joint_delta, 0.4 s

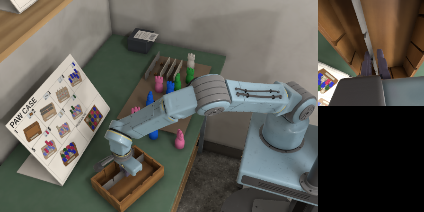R joints -50 60 -30 82 20 56 107, 571 327 847, 1 0 -100, -92 40 -1, 13. Torso joints 542. Base. Camera 202 998 1866, 24 -69 -68, -94 -34 1

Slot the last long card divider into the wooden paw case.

R500492496498493511498500 B500500500
